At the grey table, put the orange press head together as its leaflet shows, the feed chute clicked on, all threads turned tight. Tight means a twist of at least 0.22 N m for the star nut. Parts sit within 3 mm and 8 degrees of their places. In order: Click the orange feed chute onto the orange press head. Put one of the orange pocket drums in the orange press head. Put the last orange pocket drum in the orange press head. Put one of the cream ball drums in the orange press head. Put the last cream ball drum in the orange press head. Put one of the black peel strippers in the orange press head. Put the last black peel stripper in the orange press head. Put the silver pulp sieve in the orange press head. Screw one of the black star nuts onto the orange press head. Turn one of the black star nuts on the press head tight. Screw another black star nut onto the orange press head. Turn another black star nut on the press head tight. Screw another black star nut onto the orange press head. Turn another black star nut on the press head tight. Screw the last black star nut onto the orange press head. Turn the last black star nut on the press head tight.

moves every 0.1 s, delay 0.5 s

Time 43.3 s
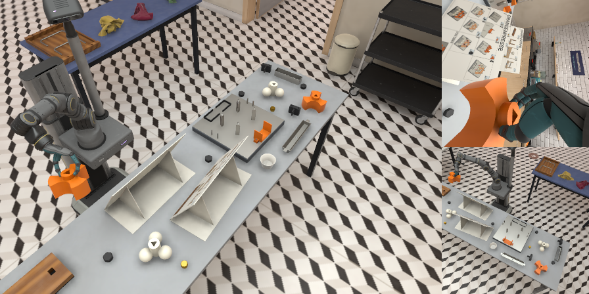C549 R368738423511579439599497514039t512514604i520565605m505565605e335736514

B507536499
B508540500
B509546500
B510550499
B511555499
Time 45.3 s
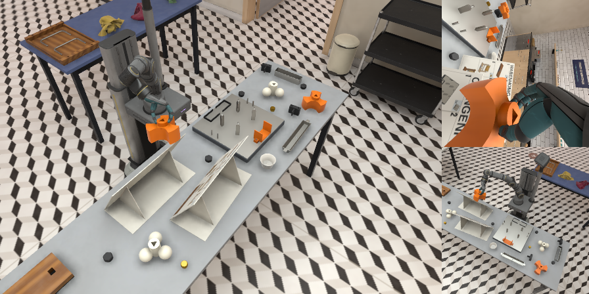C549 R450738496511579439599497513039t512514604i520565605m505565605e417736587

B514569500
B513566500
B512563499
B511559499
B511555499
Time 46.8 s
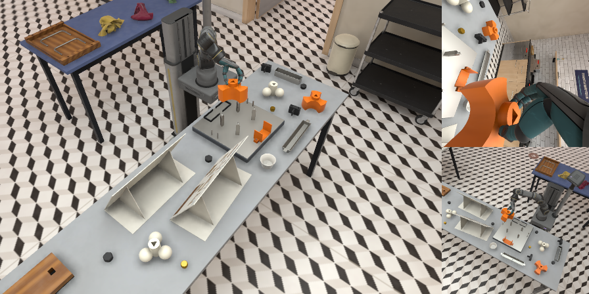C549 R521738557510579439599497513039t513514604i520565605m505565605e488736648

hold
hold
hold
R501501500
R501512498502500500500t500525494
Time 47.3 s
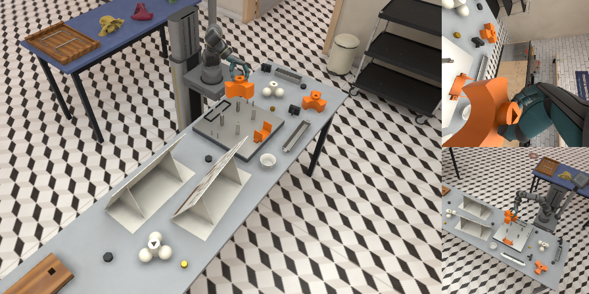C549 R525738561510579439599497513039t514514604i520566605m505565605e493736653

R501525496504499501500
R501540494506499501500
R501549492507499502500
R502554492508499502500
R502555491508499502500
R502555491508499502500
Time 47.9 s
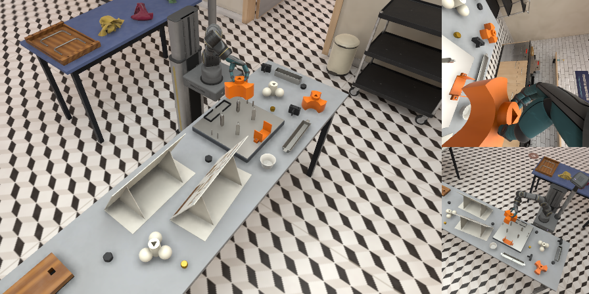C549 R525740561510579440599497513039t514514604i520566605m505565605e493736653

R501553492508499502500
R501546494507499501500
R501536496505499501500
R501521498
R501509499501500500500
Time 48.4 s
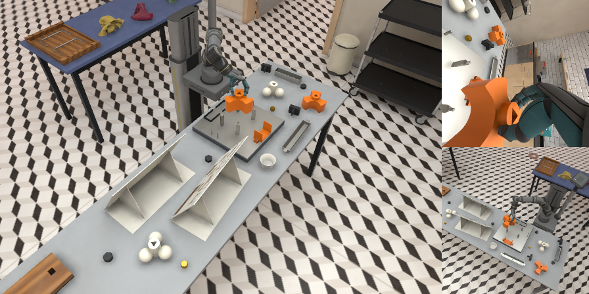C549 R526765557509586451599498514039t513514604i519565605m505565605e494738651

hold
hold
hold
hold
Rt500525494
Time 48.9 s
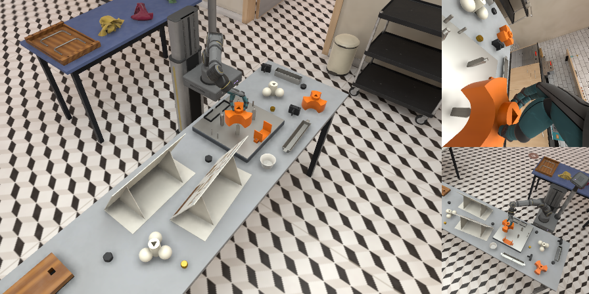C549 R526780555508590457599498515039t513514604i519565605m505565605e495741647

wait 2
R501505501501500501500
R501512501
R501517501501500501500
R501516500
R501515500
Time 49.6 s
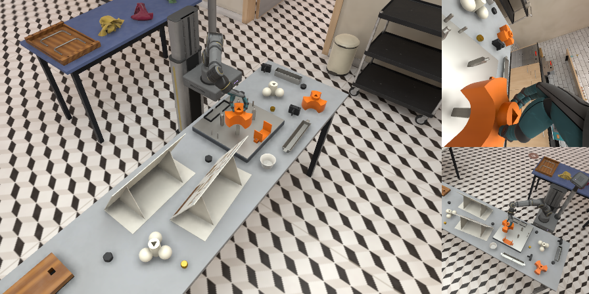C549 R526780555508590457599498515039t512514604i519565605m505565605e495741647

R501515500
R500518501
R500521500
R500525501
R500528500
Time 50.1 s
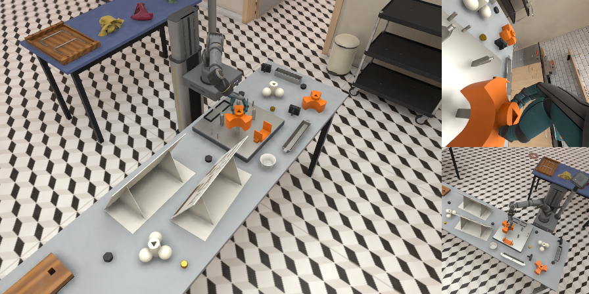C549 R526786555507590458599499515039t512514604i519565605m505565605e495741646

R500529500
R500527500
R500522501
R500515501
R500508500
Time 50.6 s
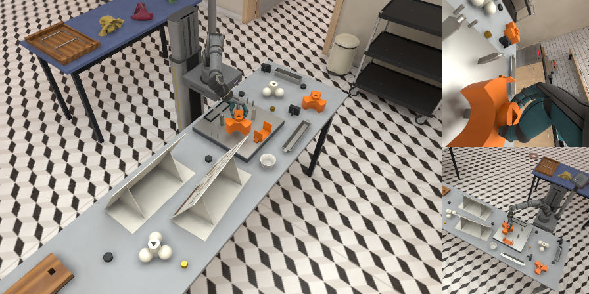C549 R527795555507590458599499515039t512514604i519565605m505565605e495741646

hold
hold
hold
Rt501513498i500494499m500493498
Rt500501500i500500501m500499500
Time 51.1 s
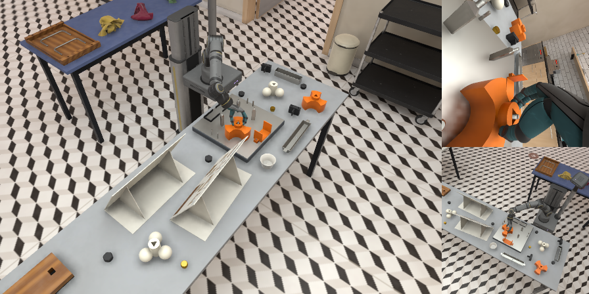C549 R526806556507590458599499515039t512514604i519565605m505565605e495743644

Rt500499500i500501500m500501500
Rt500499500i500502500m500502500
Rt500498500i500502500m500502500
Rt500498500i500503500m500503500
Rt500492500i500508500m500507500
hold
Rt500495500i500504500
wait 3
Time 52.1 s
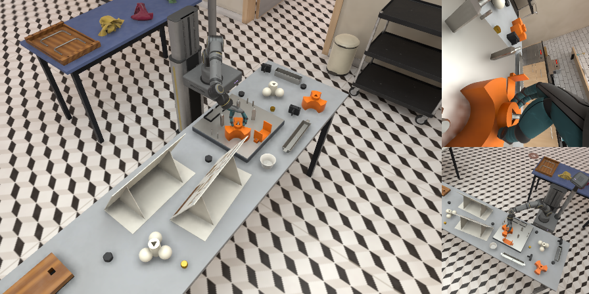C549 R526806555507590458599499515046t512510605i520569606m505569606e495743644

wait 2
R501492501t500496500i500504500m500505500
R502479502
R512472508500499500500
R529474518500497500500
R545483527500496501500
R553489533499495501500
R555494535499495500500
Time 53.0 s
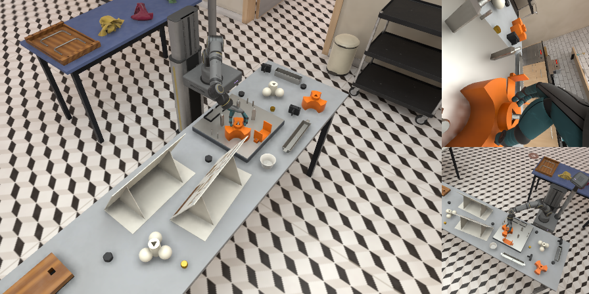C549 R527804556507590458599499515064t512501605i520577606m505578606e495742645

R555495535499495500500
R555496535500495500500
R555496535500495500500
R555496535500496500500
R555495535499496500500
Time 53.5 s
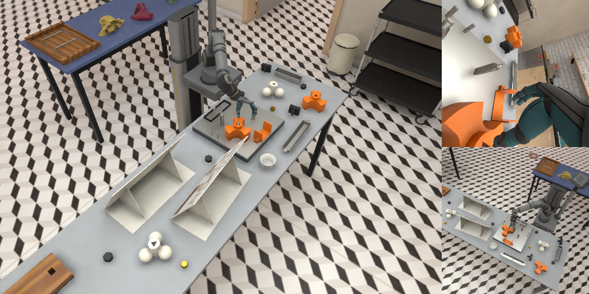C549 R544796567509590457598500520066t512500605i520578606m505579606e499737653

R555495535499495499500
R555496535499495499500
R555496535499495499500e518502508
R555496534499495500500
R555495534499495500500
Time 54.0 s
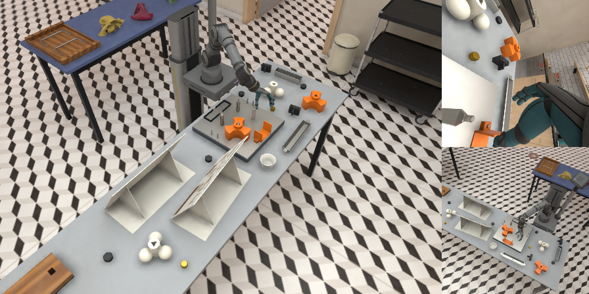C549 R568794583512590457596500527066t512500605i520578606m505579606e503734660

R554496534500495500500
R554495535499496499500
R555496535499496499500
R555496535499495499500
R555496534499495500500
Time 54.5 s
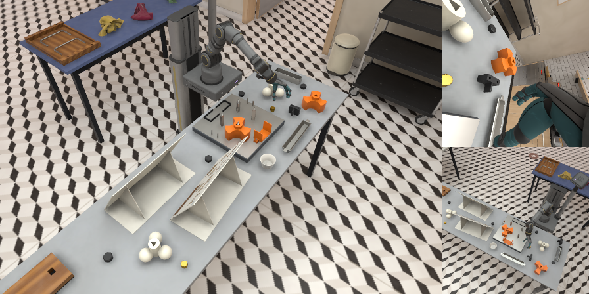C549 R593792598515589457594500534066t512500605i520578606m505579606e511735664

R555496534499495500500
R555496535499496499500
R549505531499496499500
R540520526500496499500
R527531517
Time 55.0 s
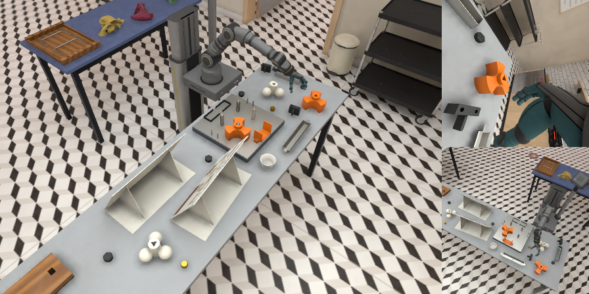C549 R615791612518589457592501540066t512500605i520578606m505579606e522740665

R514535508
R504527502
hold
R499505499
hold
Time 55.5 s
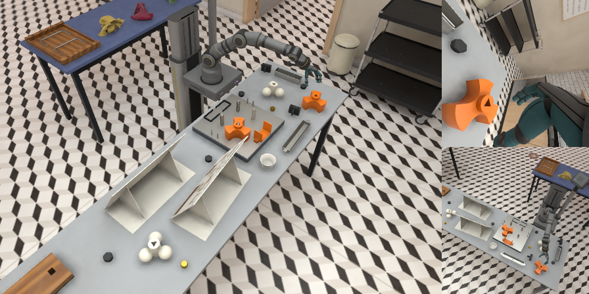C549 R636794626521588458589501546066t512500605i520578606m505579606e535751666

hold
hold
hold
hold
R499499499
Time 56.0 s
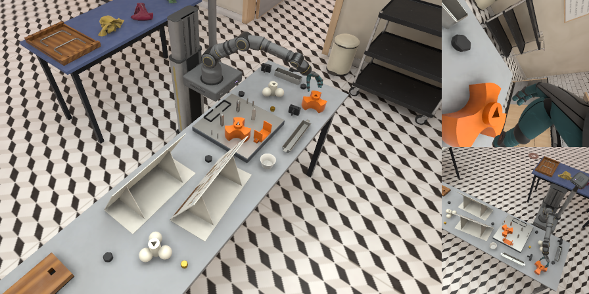C549 R638803628521588458589501546066t512500605i520578606m505579606e536752666

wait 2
R506508497
R512518495
R514527494499500499500
R511529496
R505526497
R502521499
R500513499
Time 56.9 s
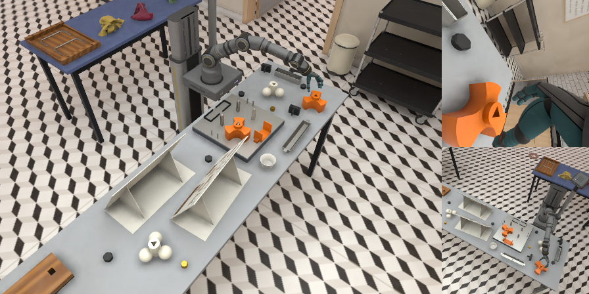C549 R640805627521588458589501546066t512500605i520578606m505579606e538755665

hold
hold
Rt500502500m500498500
Rt500508500i500494500m500492500
Rt500511500i500491500m500489500
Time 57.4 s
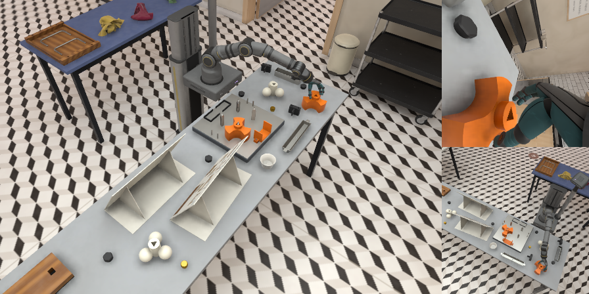C549 R643816626522588457589500546066t512500605i520578606m505579606e540760663

Rt500511500i500491500m500488500
Rt500511500i500491500m500488500
Rt500510500i500503500m500488500
Rt500498499i500501499m500499499
Rt501507499i500497499m500496498
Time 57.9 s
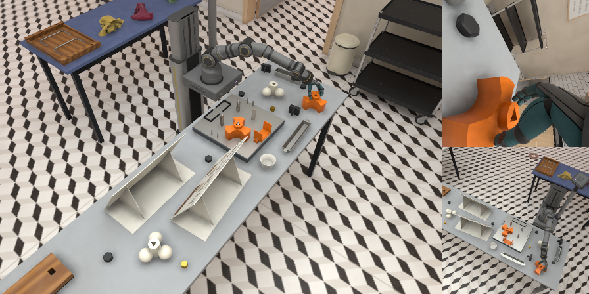C549 R643816626522588457589500546055t512506605i520573606m505572606e540760663

Rt501517497i500490499m500492497
Rt502525495i499488499m499488496
hold
Rt502525494i499486498m499486496
hold
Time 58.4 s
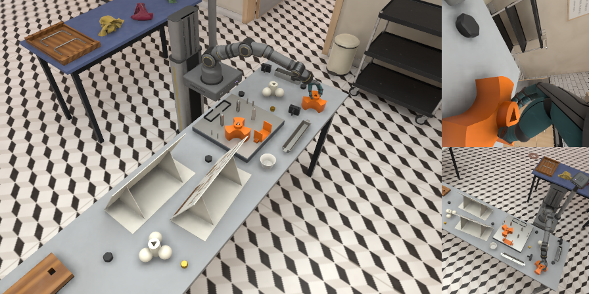C549 R643816626522588457589500546042t513512604i520569605m506564605e540760663

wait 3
R499490500
R499481501501499500500
R495470502
R489467504
R486470504
R487474503
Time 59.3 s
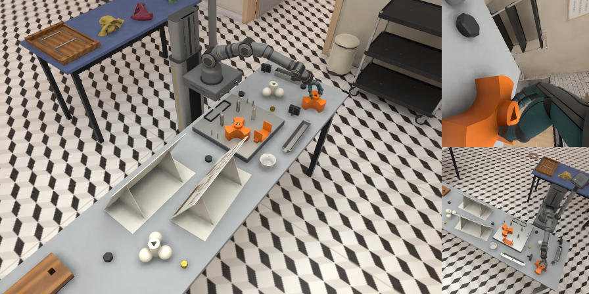C549 R643816626522588457589500546040t513513604i519569605m505563605e540760663

R490473501
R490467497t501524494m500487496
R480465487500498501500e488486500
R467467477500496501500e480482496
R456470468500495500500
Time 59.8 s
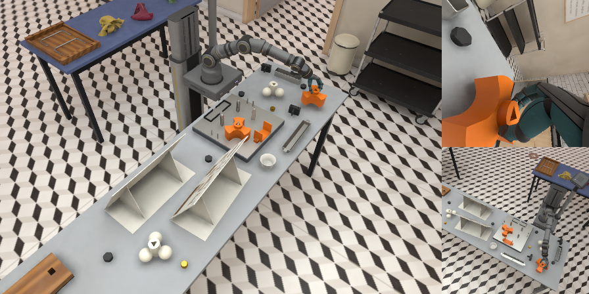C549 R640805627523588458588500547040t513514604i520568605m505563605e536753665

R452473466500495500500
R451474466500495500500
R451475466500494500500
R451474465500494500500
R452475466500494500500
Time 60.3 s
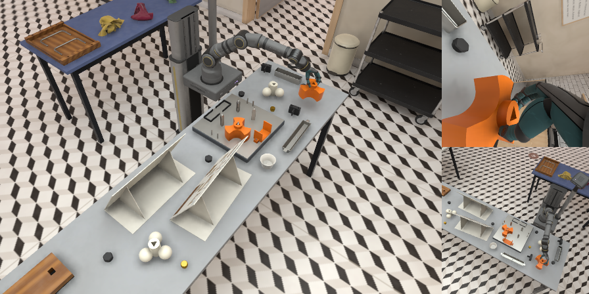C549 R629791621524588459587500550040t513514604i520568605m506563605e529746664

R458478470500495500500
R467483477
R480490486500498501500
hold
hold
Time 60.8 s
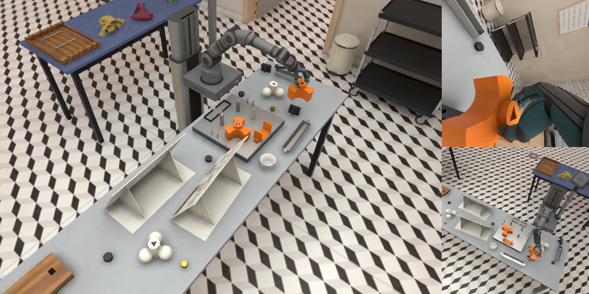C549 R608780606528588461582500557039t512514604i520568605m506563605e517740659

hold
hold
hold
hold
hold
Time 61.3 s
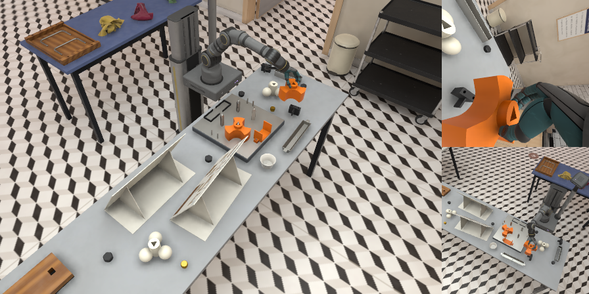C549 R600775600529588461580500560039t512514604i520568605m506563605e514740657

hold
B498498500
B492490500
B484478500
B476466500
B470458499
R498499500 B466452499
B463449499
B463449500
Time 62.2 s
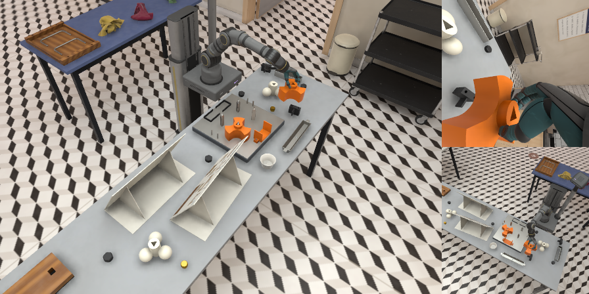C549 R598776599528588461580501560039t512514604i520568605m506563605e509740656

B466453500
B471459500
B477468500
B485479500
B493491500
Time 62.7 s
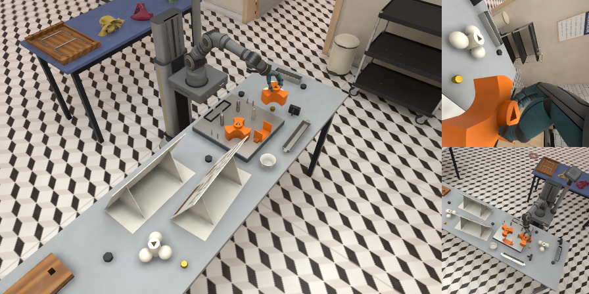C549 R566775590528588461580500560039t512514604i520568605m506563605e480740647

hold
hold
hold
hold
hold
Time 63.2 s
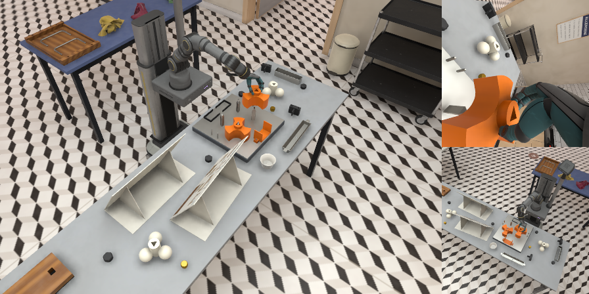C549 R548775585529588461580500560039t512514604i520568605m506563605e463740642

hold
R500510498500503499500
R500520496501506499500
R500525496501507499500
R500521497
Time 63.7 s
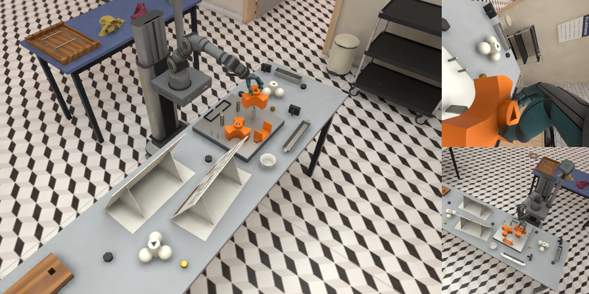C549 R549776585528588461580500560039t512514604i520568605m506563605e464740642

R500517499500502499500
R500515500
R500514500
R499515500
R499517500
R499521500
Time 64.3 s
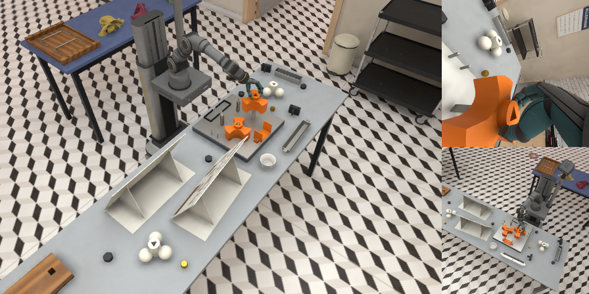C549 R549785584527588460584499554039t512514604i520568605m506563605e463739643

R500524500
R500528500
R500528500
R499526500
R499521500
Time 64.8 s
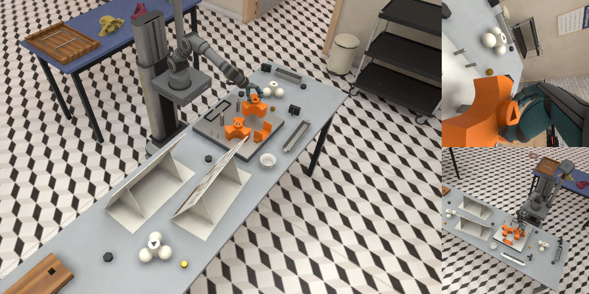C549 R549792584527588460584499554039t512514604i520568605m506563605e463739642

R499514500
R500507500
hold
hold
hold
